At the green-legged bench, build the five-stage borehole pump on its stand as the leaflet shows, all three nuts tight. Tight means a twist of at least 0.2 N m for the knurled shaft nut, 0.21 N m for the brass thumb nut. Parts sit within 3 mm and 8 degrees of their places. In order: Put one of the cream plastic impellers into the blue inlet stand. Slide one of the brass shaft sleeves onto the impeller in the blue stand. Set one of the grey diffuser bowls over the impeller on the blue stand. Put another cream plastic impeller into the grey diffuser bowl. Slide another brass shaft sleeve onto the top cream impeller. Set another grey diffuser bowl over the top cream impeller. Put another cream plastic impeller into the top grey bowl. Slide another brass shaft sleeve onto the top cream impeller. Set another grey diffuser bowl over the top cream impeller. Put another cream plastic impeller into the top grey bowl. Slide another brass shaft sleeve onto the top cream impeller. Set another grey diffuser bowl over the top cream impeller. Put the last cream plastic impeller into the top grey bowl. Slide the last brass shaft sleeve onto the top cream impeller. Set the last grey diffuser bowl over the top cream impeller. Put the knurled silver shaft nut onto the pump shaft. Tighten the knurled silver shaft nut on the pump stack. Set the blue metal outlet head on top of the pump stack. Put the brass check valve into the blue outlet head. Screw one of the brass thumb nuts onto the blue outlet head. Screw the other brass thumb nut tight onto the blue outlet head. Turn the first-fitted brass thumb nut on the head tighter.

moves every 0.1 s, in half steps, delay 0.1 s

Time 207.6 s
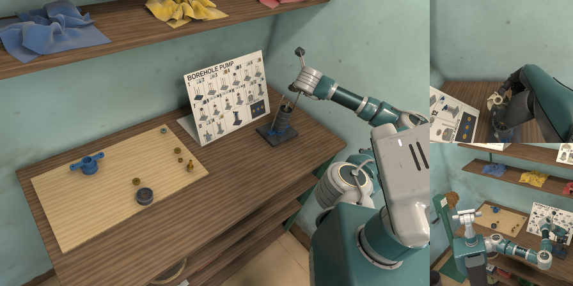C547 R600660477473577558591500542015t515526624i516568626m506545563r490543556l478541551e657629390

R498554497e500512503
R499542498e498512504
R499528498
R498520497
R498520497
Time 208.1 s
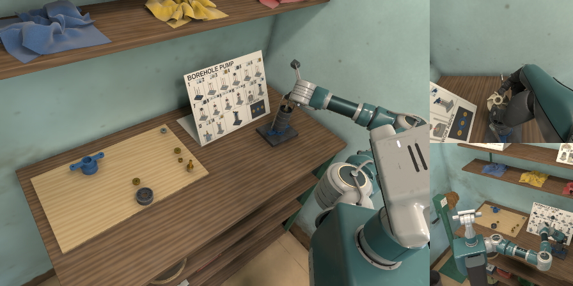C547 R600671477473577558591500542015t515526624i516568625m506545563r490543556l478541551e657630390

R498518497
R499520498
R499524498e497510502
R498530497e496512505
R498534497
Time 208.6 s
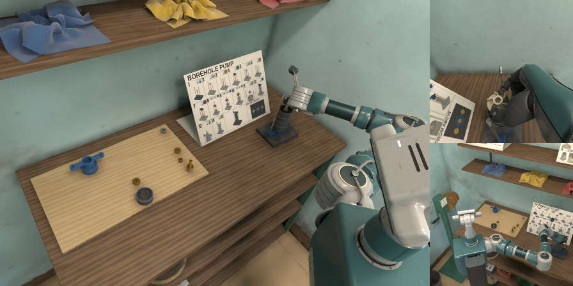C547 R600677477473577558591501542015t515526624i516568625m506545563r490543556l478541551e657631391

R498536497
R496526498
R496520498
R496510498t500507498i500492498m500500502r500499502l500500501
Rt500501499i500499499m500499507r500499504l501499503
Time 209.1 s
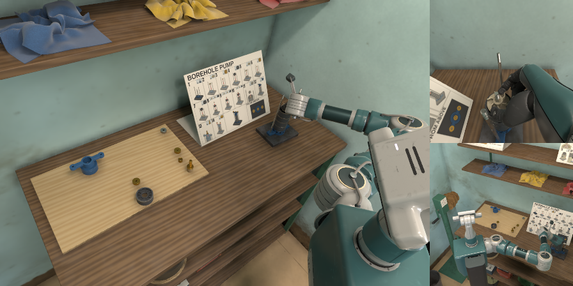C547 R600684477473577558591500542015t515526624i516568626m506545563r490543556l478541551e657632391

Rt500496500i500503500m500498508r500497507l501498507
Rt500495500i500504500m500499508r500498508l500499505
R498498497502500499500t499494501l500499503
Rt500498500r500500502l500500502
Rm500501502r500500501l501499502
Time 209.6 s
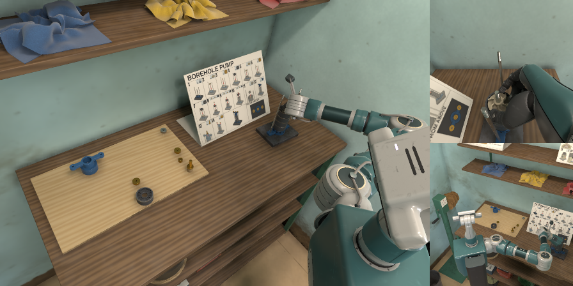C547 R600684477473576559591500542021t515521624i515572625m506543573r490540565l478539557e656632392

R499500498i500499500r500500501l500500502
hold
Rl500500501
R498496497
R501480492
R504460485t500502500i500497500
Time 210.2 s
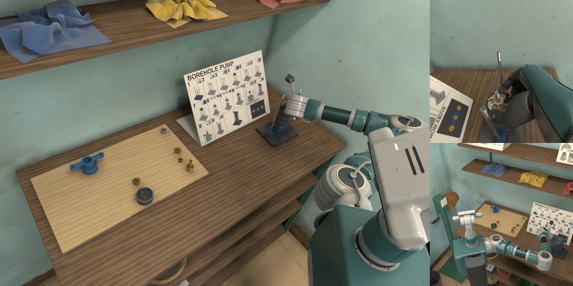C547 R600684476473576559591500542021t515522624i515572625m506544574r490540566l478539560e656632392

R508434477t500501500i500498500
R506416471t500506500i500494499m500500498r500500498l501500499e518486477
R485418469497494500500t500503500i500498500m499500500r500501500l501500500e509492489
R456438470494488499500i500497500
R427478467493482497500i499500500m500500501r500500501
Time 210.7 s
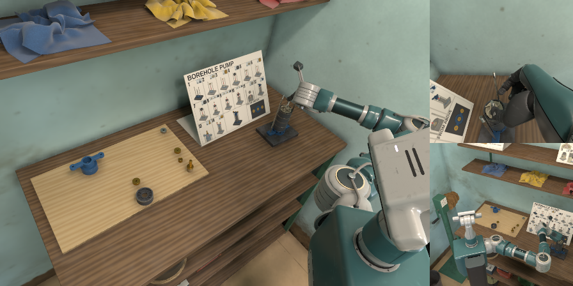C547 R600666470472577557590500544014t515526624i516568625m506544573r490540565l479539559e660629387

R410518461494480495500t500502500i500497500
R407538456494478495500t500500501i499500500e466502539
R406542455494478495500i500501500e460510544
R408540455492478496500e456508544
R407540456491478494500t500499500e446502549
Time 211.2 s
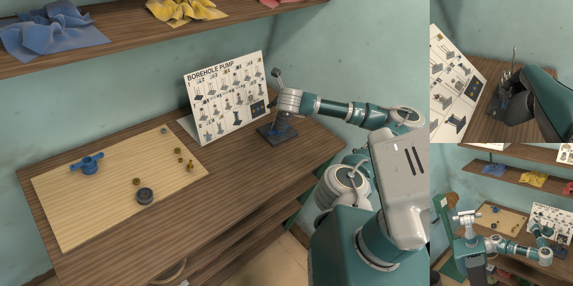C547 R577672460466581547580500560014t515526625i515567625m506544574r490540566l479539560e653628396

R406540455493476493500e444502548
R406540455494476495500e438504547
R408538455494478495500e434506545
R408540455494478495500
R407542454494478492500
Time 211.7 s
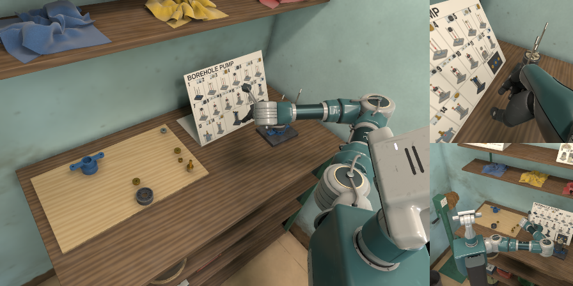C547 R554682449462586534567500574015t515525625i515568625m506544574r490540566l479539560e638629408

R406538455494478492500
R407540454494478492500
R407540454495478494500
R409540452495476494500
R408538455495476494500
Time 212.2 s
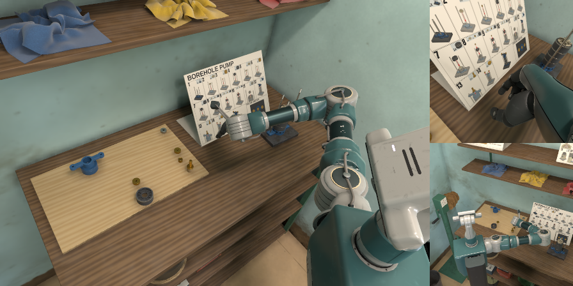C547 R530693438462590523551500586015t515525625i515568625m506544574r490540566l479539560e615631418

R410538454495478494500
R410538454497478492500e404516510
R413538454497478492500e409512504
R418534458497480492500
R437526467496484495500
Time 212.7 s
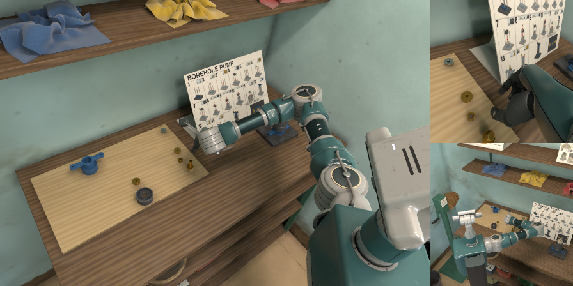C547 R506703427465593512533500594015t515525625i515568625m506544574r490540566l479539560e591635422

R458518476498490497500
R481508487500494500500
hold
hold
hold
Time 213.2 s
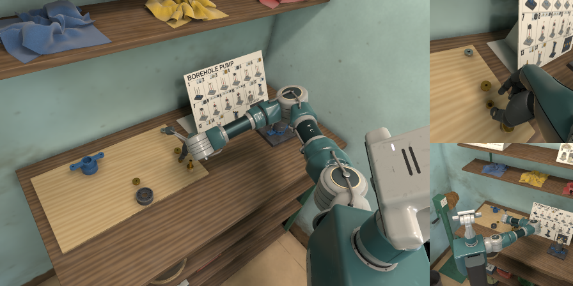C547 R498707423467594509526500596015t515525625i515568625m506544574r490540566l479539560e581637421

hold
hold
R503498498
R504498499
hold
R503498498
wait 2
R497512500
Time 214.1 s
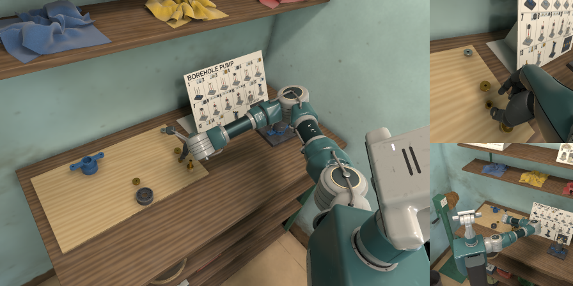C547 R499707423467594509526500596015t515525625i515568625m506544574r490540566l479539560e581637421

R491528501
R488540501
R487542499502500499500
R493538500
R499528498500500500500
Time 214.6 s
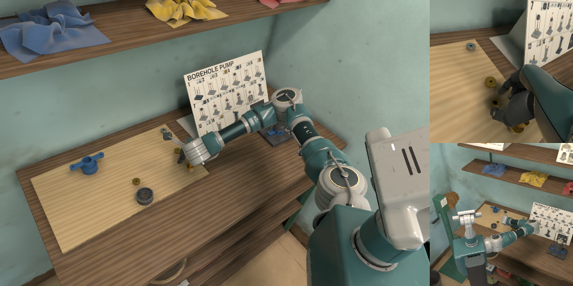C547 R496715423467594509527500596015t515525625i515568625m506544574r490540566l479539560e578640420

R502514499
hold
R502504499t499500500
Rt499504500i500498500
Rt499506500i500496500
Ri500496500
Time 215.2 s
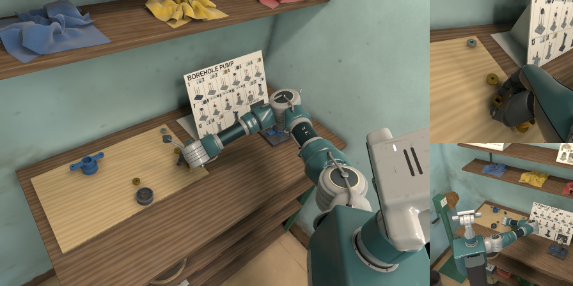C547 R496718424467594509527500596015t516526625i515568625m506544574r490540566l479539560e576641420

Rt499506499i500496500
Rt499507499i500496500
Rt499507499i500495500
Ri500495500
Rt500508499i501495500
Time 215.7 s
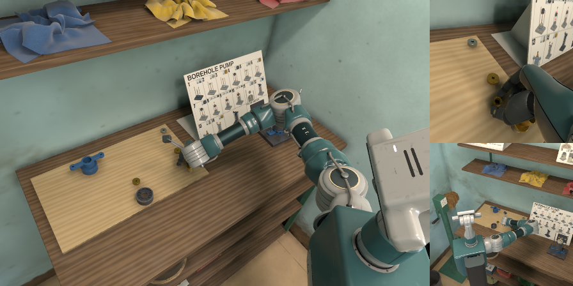C547 R496717423467594508526501596009t515528625i515562625m506544574r490540566l479539560e576641420

Ri501495500
Rt500507498i501497499
Rt500511497i501494497m500500498r500500498l500501498
Rt500516496i501490496m500500497r500500497l500500497
Rt501516496m500500497
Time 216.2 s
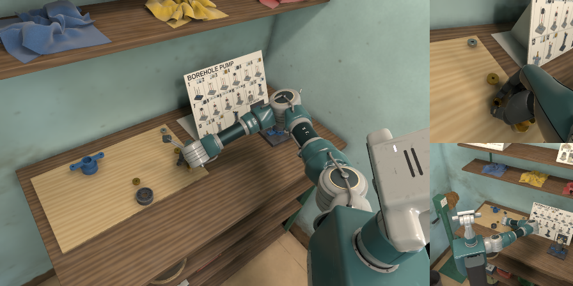C547 R496717423467594508526501596008t515528625i516558625m506544574r490540566l479539559e576641420

Rm500500497r500500497l501500497
Rm500500497r500500497
Rt501516495m500500497l501501498
Rm500500497r500500497l500500498
R504502502
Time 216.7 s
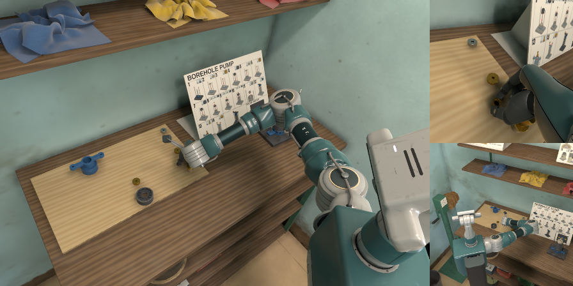C547 R496717423467594508526501596007t516529625i516557625m506544569r490540561l479540555e576641420

R507484503502502499500m500500497r500500497l500500498
R514464505502504499500
R536444516502508499500t500512497m500500497r499501498l500501498
R564436528500512500500t500508498i501493498
R583434539501516502500t500507499i501495499m500500499r499502500l500501500
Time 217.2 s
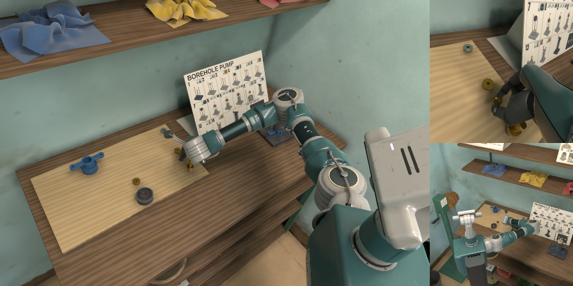C547 R499712425468594510529500596005t516531624i516559625m507544565r490540558l479540552e580639421

R589438542500518500500t500508498i501493498m500500501
R586440541500518500500t500509498i501491497m500500501
R586440541500518500500t500510498i502490497m500501500r500501499
R588440543502518499500t500511497i502489496m500501499l500501499
R588438543502518499500t500508498i501493498
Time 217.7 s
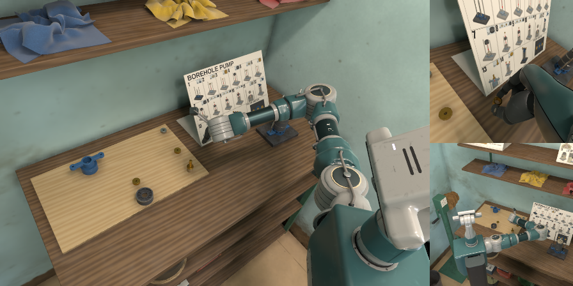C547 R520696436469594514543500590006t516531625i516559626m507544565r490542558l479541552e603633421

R588440543500518500500t500506498i500494498m500499500r500500501l500500501e585494481
R588440543500516500500t501507498i501493498m500499501e583500475
R589440542500518500500i501494498m500499502
R589440542500518500500t500507499r500500501
R588440543500518500500l501499501
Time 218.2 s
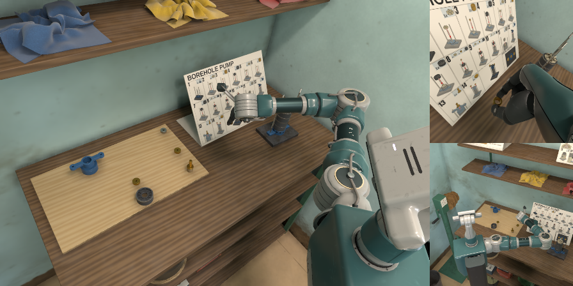C547 R543681448472594519557500583006t516531625i516559626m507544565r490542558l478541553e625631415

R586438544502518499500e558502471
R586438541502518499500e552508473
R586440541500518500500
R586442541500518500500i501493498
R588444543500518500500m500500501e536476471
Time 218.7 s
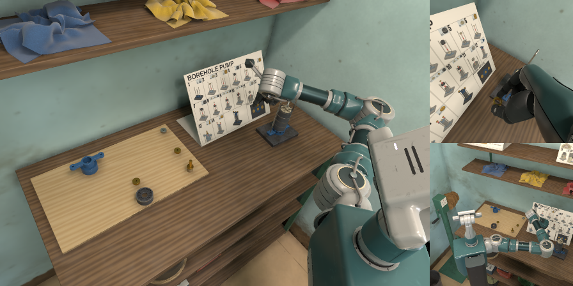C547 R565666459475594523569500573006t515531625i516559626m507544566r490542559l479540554e639632407

R589454544502518499500
R592464545502516499500
R592480545502516499500
R586494544500514500500e527498476
R569504534500510500500e520506483
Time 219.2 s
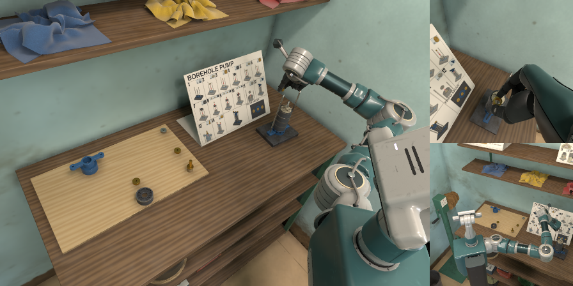C547 R589655471479594527579500562006t515531625i516559626m507544567r490542559l479540554e648627400

R546506523502508499500e513506488
R523504511e507498493
Re500504500
R499496498
hold
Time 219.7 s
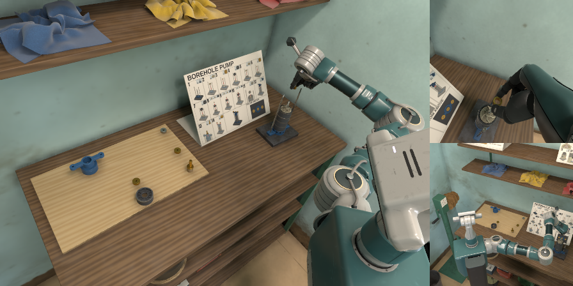C547 R600656477481594528582500557006t515531625i516559626m507544567r490542559l479540554e652628396

R498504497
R497518500
R500538503
R501554502
R500558500e505514496
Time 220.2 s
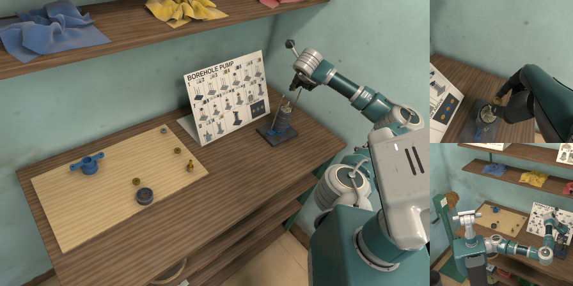C547 R600660477481594528582499557006t515531625i516559626m507544567r490542559l479540554e652628396

R498548497e501518502
R496532498e498510501
R498522497
R498520497
R498518497
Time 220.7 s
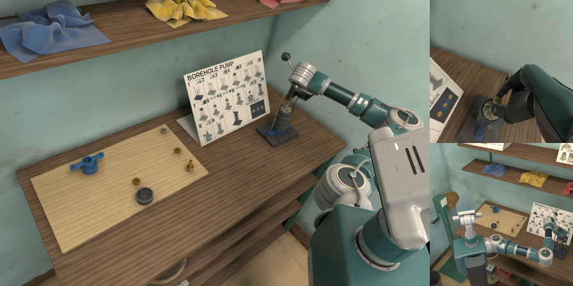C547 R600672477481594528582500557006t515531625i516559626m507544567r490542559l479540554e653631396

R499522498
R499526498
R498530497
R498526497e500510503
R498520497t501505499i501495499
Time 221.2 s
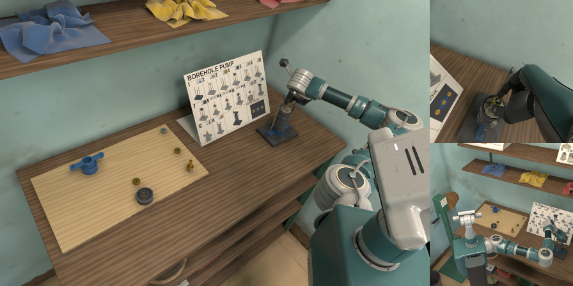C547 R600678477481594528582500557006t515531625i516559626m507544567r490542559l479540554e653631396

Rt500501500i500498500
R496504498t500499500i500500499
Rt500498500i500501499
Rt500498500i500501500
Rt500497500i500502500
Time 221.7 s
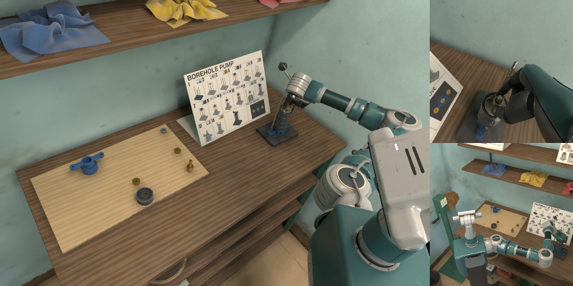C547 R600681477481594528582500557008t515530625i516561625m507544567r490542559l479540554e653632396

Rt500496500i499505500m500500501r500500501l500500501
Rt500498500i499504500m500499503r500500502l500500502
Rt500500499m500499505
Rm499500505r500500502l500500502
Rr500500502
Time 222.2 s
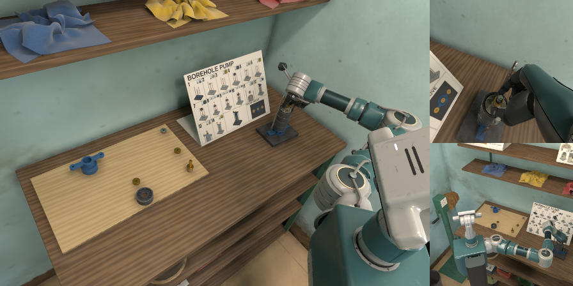C547 R600681477481594528582500557013t515527625i515566626m507543570r490542561l478540555e653632396

Rm500500502l500500502
Rm500500502r500500502
Rr500500502l500500502
hold
Rr500499501
Rr500499501l501499501
hold
R496498498r500499501
hold
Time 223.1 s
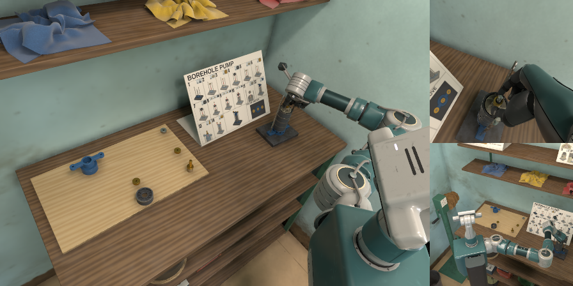C547 R600681477481594528582500557012t515527624i515566626m506543574r490541565l479539559e653632396

hold
R498500497
hold
R499488496
R504470492
R505444484e507496493
R504418475
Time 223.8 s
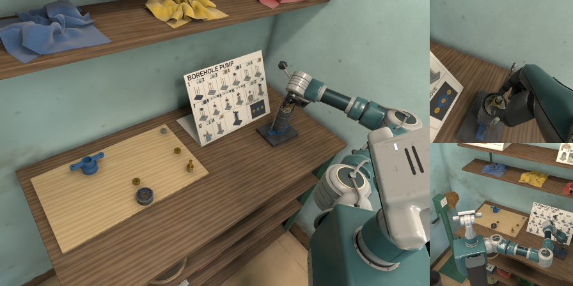C547 R600678477481594528582500557012t515527624i515566626m506543574r490540566l479539559e653631395

R486422461501498502500t500495500i500505499
R456454443502494503500t500490500i500510499e500498500
R429490433502492503500t500485500i500515500e488504511
R415514430504492502500t500483500i500517500e482508520
R411528431504492502500t500486500i500513500e474510529
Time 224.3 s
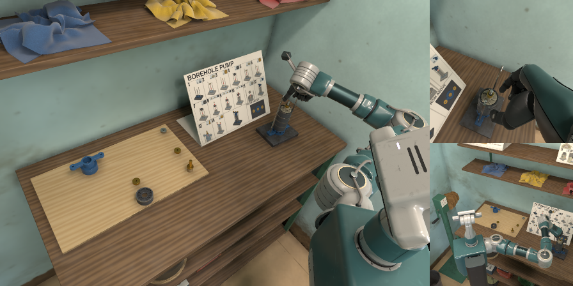C547 R594665466478593529580500559026t515518624i515576625m506543574r490540566l479539559e654630394

R409528432504490505500e468502531
R412530430502490503500e459480535
R414530429502492503500t500499500e452480540
R412530430502492503500
R411532431504490505500
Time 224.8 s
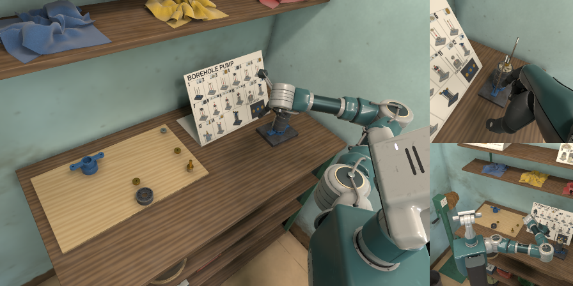C547 R571672449474592531576500565046t515505624i515589625m506543574r490540566l479539559e645628402

R414532432502490503500
R415530430502492503500
R414530429502492503500
R414530429504490505500
R412530430504490505500
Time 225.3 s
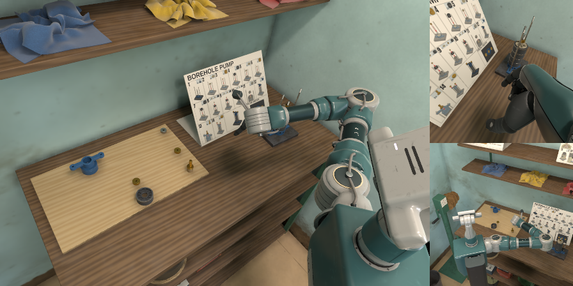C547 R549680432469590531571500571046t515505624i515589625m506543574r490540566l479539559e625629415

R415530430502492503500
R415530430502492503500
R417530429502492503500
R417530429504492505500e382518504
R417530429504490505500e384516493
